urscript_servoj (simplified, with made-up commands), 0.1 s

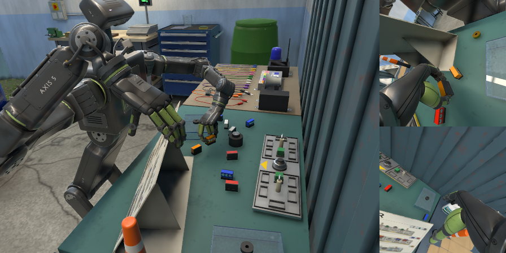R joints 109 82 -65 114 91 -98 32, 381 -382 376, 0 0 -100, 100 0 0, 96, tips 15 -12 123, 21 106 124, 4 106 125, -13 107 122, -28 104 102. L joints 68 50 -78 109 108 -69 -80, 374 116 75, 15 -11 -98, 60 80 0, 39, tips 15 -20 124, 24 -74 125, 6 -74 125, -10 -41 56, -22 -42 51. Torso joints 463. Base. Camera 617 -826 660, -29 83 -48, 95 31 -5
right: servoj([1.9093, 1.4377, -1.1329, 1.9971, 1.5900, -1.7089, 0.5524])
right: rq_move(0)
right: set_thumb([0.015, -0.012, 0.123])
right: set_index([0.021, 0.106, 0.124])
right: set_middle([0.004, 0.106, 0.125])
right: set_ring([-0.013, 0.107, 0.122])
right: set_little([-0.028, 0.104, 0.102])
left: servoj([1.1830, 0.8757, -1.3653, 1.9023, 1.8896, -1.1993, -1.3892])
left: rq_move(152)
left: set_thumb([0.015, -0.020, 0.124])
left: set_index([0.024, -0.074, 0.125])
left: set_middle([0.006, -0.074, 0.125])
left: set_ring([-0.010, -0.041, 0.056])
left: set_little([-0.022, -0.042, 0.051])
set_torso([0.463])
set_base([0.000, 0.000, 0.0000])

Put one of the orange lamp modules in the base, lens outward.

left: servoj([1.2030, 0.7944, -1.3561, 1.7477, 1.8677, -1.1703, -1.3390])
left: rq_move(190)
left: set_thumb([0.016, -0.042, 0.119])
left: set_index([0.023, -0.063, 0.123])
left: set_middle([0.006, -0.063, 0.122])
left: set_ring([-0.011, -0.043, 0.055])
set_base([0.000, 0.000, -0.0001])
